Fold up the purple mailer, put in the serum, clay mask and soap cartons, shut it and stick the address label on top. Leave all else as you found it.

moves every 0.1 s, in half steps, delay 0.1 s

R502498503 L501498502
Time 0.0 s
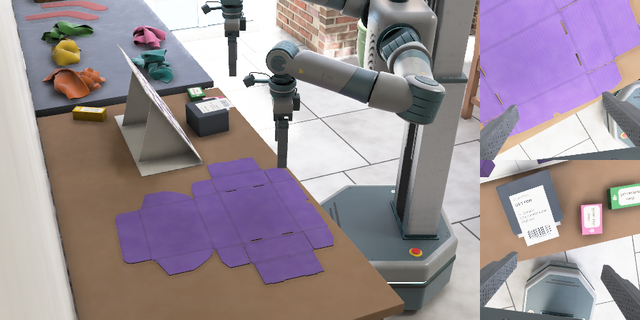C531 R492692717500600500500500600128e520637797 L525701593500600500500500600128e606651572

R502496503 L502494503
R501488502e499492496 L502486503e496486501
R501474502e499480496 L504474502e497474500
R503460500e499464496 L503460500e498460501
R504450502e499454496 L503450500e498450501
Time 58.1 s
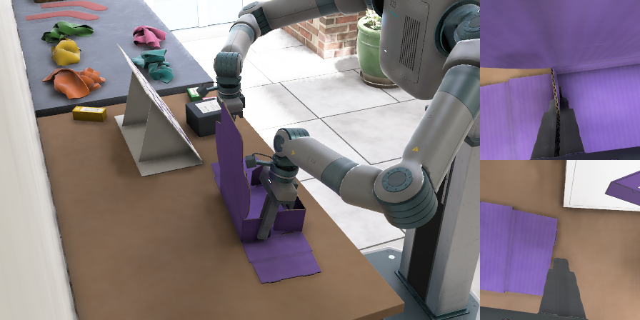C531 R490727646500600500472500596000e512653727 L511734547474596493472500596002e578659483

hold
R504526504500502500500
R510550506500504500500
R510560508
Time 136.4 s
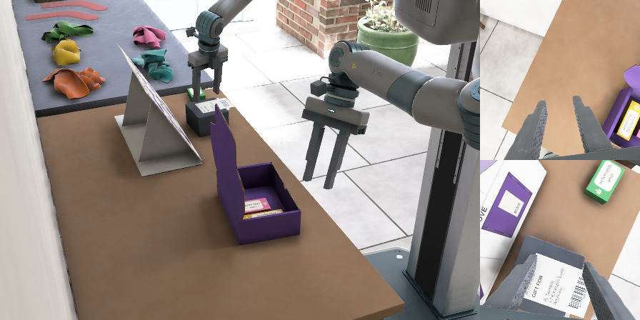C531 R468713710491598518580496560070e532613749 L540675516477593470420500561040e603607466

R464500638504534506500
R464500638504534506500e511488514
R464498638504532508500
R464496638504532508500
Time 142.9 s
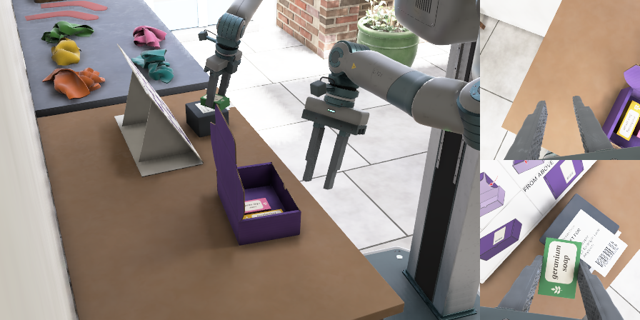C531 R479706677478597514552500585052e527616740 L540675516477593470420500560040e603607466

R542500370498466500500e463532424
R542500368498466500500e462532418
R542502370498466500500e464532413
R542500370500464500500e466530407
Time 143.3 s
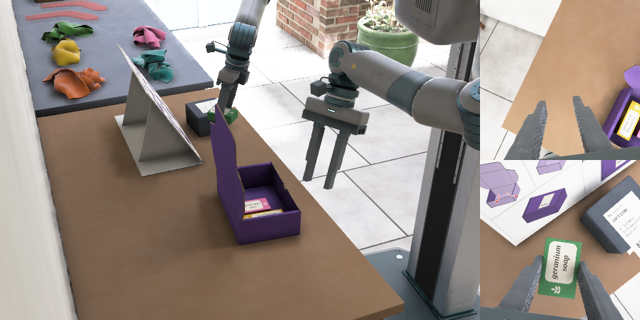C531 R485707657476597509536500593052e522620731 L540675516477593470420500560040e603607466

R542500370500464500500e468528403
R544500370500464500500e470526399
R542502370500466500500e473524397
R542500370500466500500e477522395
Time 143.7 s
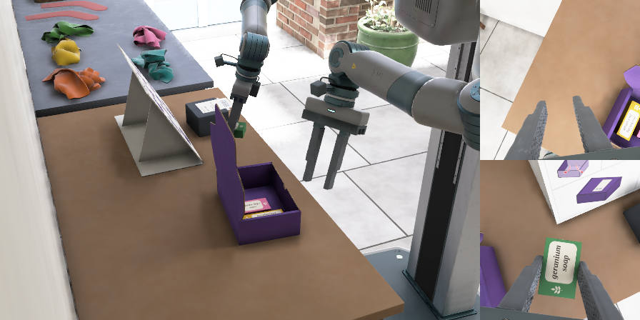C531 R492707635474597504515500599052e517625715 L540675516477593470420500560040e603607466

R544500370498466500500e481518393
R544500370498464500500e483516391
R544502372498464500500e487514390
R544500370500464500500e491510386
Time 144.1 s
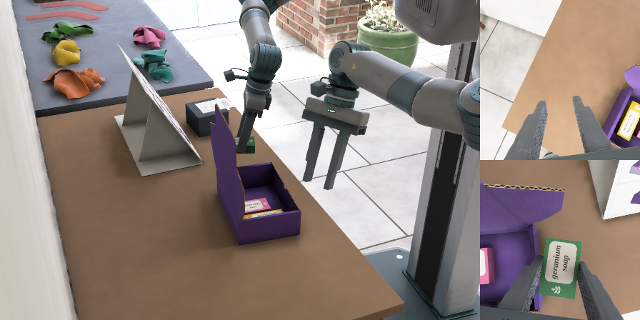C531 R499708612474597499495500600052e513629697 L540675516477593470420500560040e603607466

R541500378500466500500e497508392
R530498415500476500500e501504422
R516498457e500502462
hold
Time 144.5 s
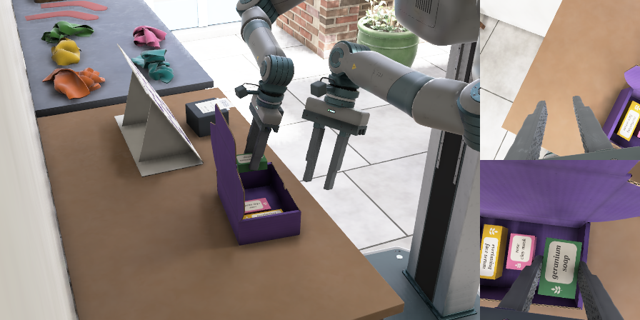C531 R506708590475597494474499597052e512630677 L540675516477593470420500560040e603607466

hold
hold
hold
hold
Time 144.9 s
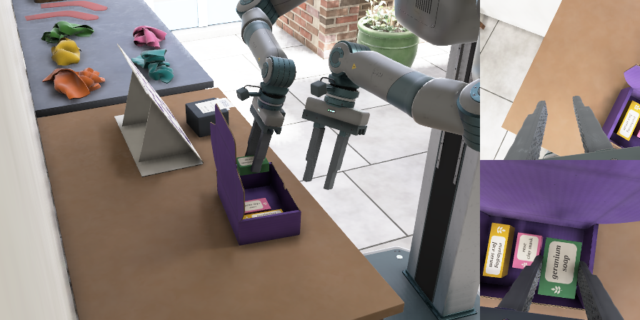C531 R506708590475597493474500597052e512630677 L540675516477593470420500561040e603607466

R502498502
R502500504
hold
hold
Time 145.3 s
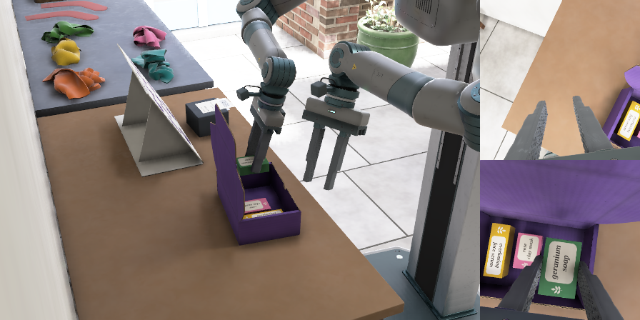C531 R506708589475597493474500597052e512630677 L541675516477593470420500560040e603607466

hold
hold
R502536506
R504574508
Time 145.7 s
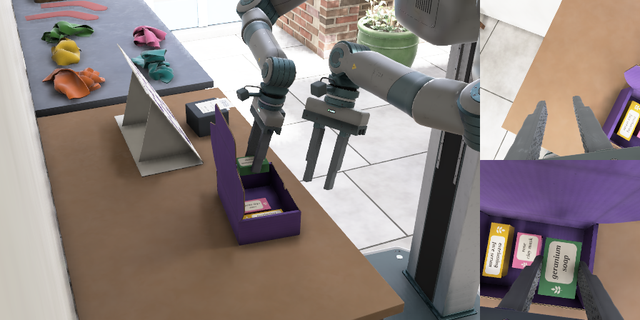C531 R506709590475597493474500597052e512631678 L541675516477593470420500561040e603607466

R506608508e532550495
R504608504e532546491
R502584502
R500556504
